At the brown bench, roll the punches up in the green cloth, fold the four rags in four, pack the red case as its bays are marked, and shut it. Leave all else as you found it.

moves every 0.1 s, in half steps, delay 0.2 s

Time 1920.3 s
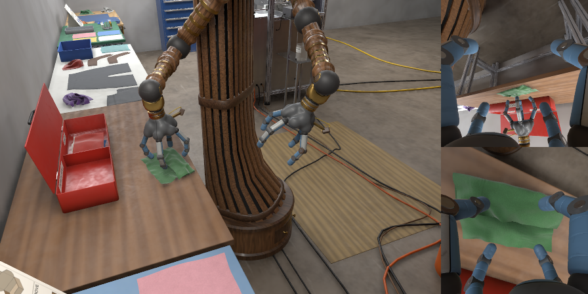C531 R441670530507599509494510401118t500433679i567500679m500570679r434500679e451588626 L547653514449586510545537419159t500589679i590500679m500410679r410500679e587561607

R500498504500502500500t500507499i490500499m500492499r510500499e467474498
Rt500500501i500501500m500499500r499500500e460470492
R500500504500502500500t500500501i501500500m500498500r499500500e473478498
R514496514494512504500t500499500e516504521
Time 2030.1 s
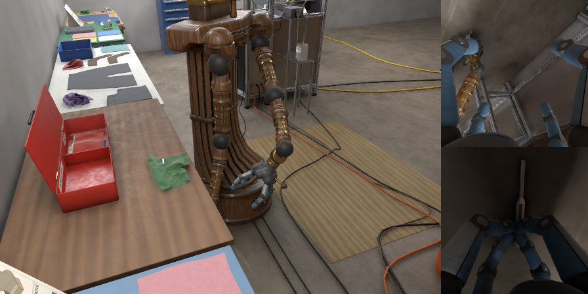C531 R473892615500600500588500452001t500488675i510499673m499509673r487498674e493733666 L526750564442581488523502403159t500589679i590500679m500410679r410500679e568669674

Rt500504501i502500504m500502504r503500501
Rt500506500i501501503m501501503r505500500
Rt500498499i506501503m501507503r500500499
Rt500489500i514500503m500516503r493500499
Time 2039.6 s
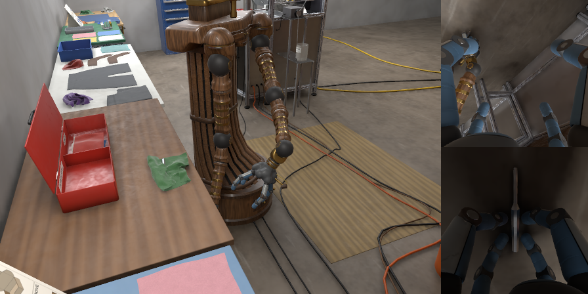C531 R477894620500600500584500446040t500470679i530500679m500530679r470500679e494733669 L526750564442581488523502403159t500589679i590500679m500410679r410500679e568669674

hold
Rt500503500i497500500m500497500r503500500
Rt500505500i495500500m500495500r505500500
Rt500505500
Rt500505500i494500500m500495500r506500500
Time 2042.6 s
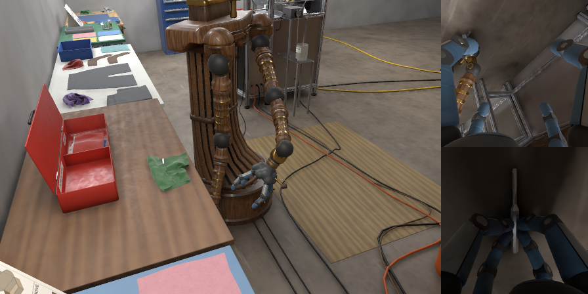C531 R476893619500600500584500446012t500486676i517502677m503517677r485498677e494733670 L526750564442581488523502403159t500589679i590500679m500410679r410500679e568669674

R500480500t501507496i489490494m491490494
R500486500t500506497i489498494m497489494r510502494
hold
hold
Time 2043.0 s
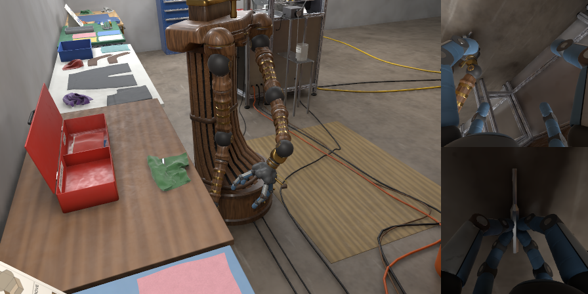C531 R477889619500600500584500446012t500486676i517502677m503517677r485498677e496733675 L526750564442581488523502403159t500589679i590500679m500410679r410500679e568669674

hold
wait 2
R501498498
hold
hold
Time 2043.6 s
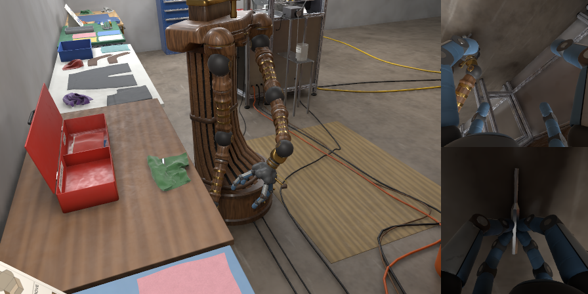C531 R477889620500600500584500446011t500486676i516503677m503516677r486497677e497733675 L526750564442581488523502403159t500589679i590500679m500410679r410500679e568669674

hold
R500494500
R500490500
R500486500e511498506
R499486502e512498507
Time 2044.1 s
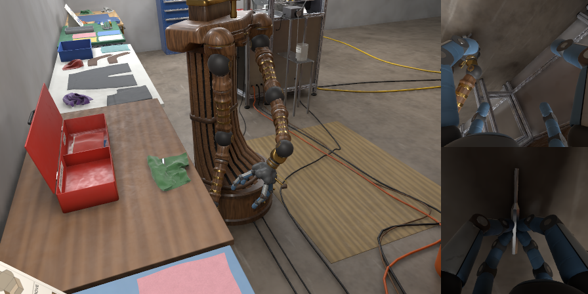C531 R477888619500600500584500446011t500486676i516503677m503516677r486497677e497733676 L526750564442581488523502403159t500589679i590500679m500410679r410500679e568669674

R499486502e509500510
R499486502
R500484500
R500484500
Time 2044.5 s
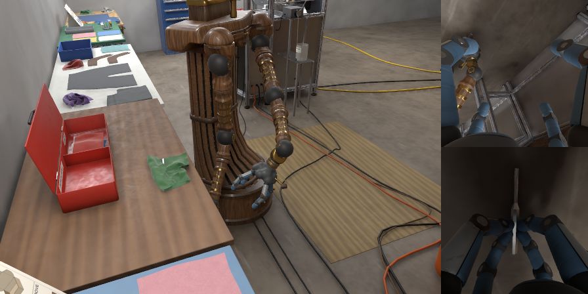C531 R477886619500600500584500446011t500486676i516503677m503516677r486497677e499733678 L526750564442581488523502403159t500589679i590500679m500410679r410500679e568669674

R500484500
R499484502
hold
R500496500
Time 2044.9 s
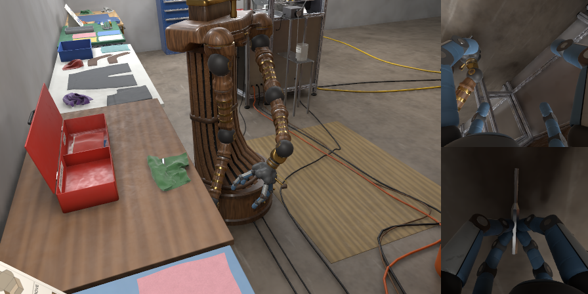C531 R477883619500600500584500446011t500486676i516503677m503516677r486497677e501732681 L526750564442581488523502403159t500589679i590500679m500410679r410500679e568669674

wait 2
R500496500
R500494500 L499494504
R500488500e499492497 L499488504e495486496
R500482500e499482497 L500482504e495476496
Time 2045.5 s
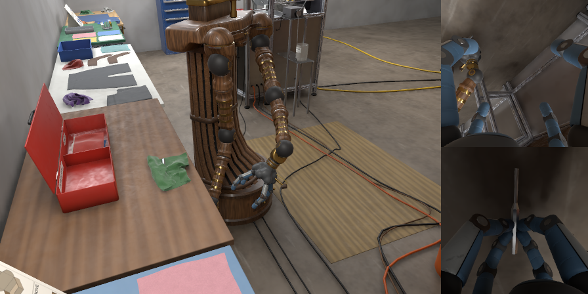C531 R477882619500600500584500446011t500486676i516503677m503516677r486497677e501732682 L526750564442581488523502403159t500589679i590500679m500410679r410500679e568669674

R500476500e498476495 L500474504e495468496
R499470502e499470497 L500468504e495464496
R500462500e499464497 L499462504e495458496
R500458500e499460497 L499458504e497456497
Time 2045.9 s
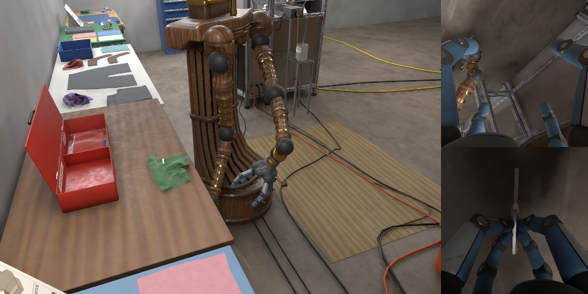C531 R477879619500600500584500446011t500486676i516503677m503516677r486497677e501729682 L526747564442581488523502403159t500589679i590500679m500410679r410500679e568666674

R500452500e501458503 L499452504e500458500
R499446502e504458508 L500446504e502460501
R502450501e502458505 L500448504e500458500
R500458500e499460497 L499456504e497454497
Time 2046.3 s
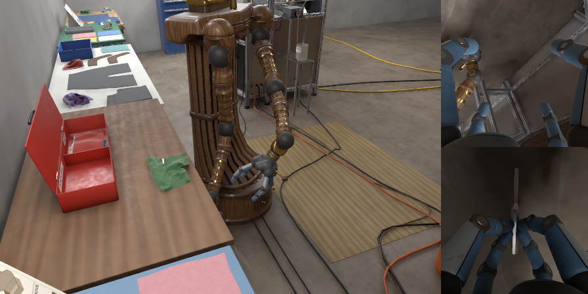C531 R477870619500600500584500446011t500486676i516503677m503516677r486497677e501721683 L525738563442581488523502403159t500589679i590500679m500410679r410500679e568658674

R500458500e499460497 L499458504e497454497
R500456500e498460499 L499456504e497454497
R500460500e498460495 L500458504e495452496
R500460500e498460495 L500460504e495452496
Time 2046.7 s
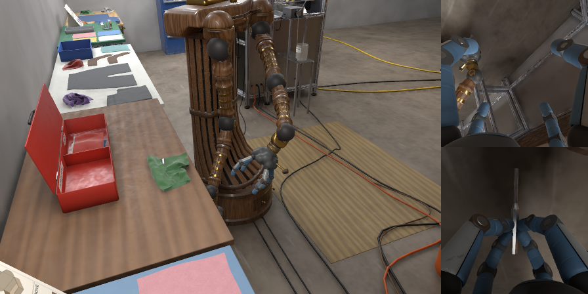C531 R477860619500600500584500446011t500486676i516503677m503516677r486497677e502712684 L526728563442581488523502403159t500589679i590500679m500410679r410500679e569650674

R500456500e501460498 L499456504e495454496
R499456502e501460498 L499456504e495454496
R499456502e499460497 L499456504e497454497
R500458500e497460497 L500458504e495452496
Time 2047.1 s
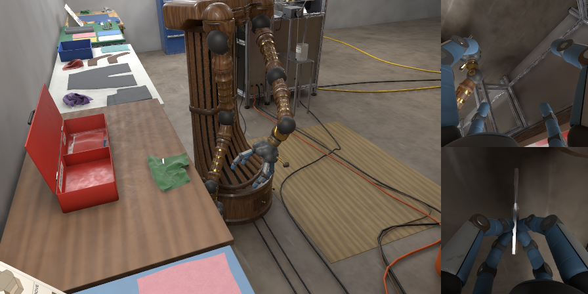C531 R477851619500600500584500446011t500486676i516503677m503516677r486497677e502703684 L526719563442581488523502403159t500589679i590500679m500410679r410500679e569641674

R500460500e498460495 L500458504e495452496
R500460500e498460495 L499460504e495452496
R500458500e499460497 L499458504e495452496
R499454502e500460500 L499454504e497454497
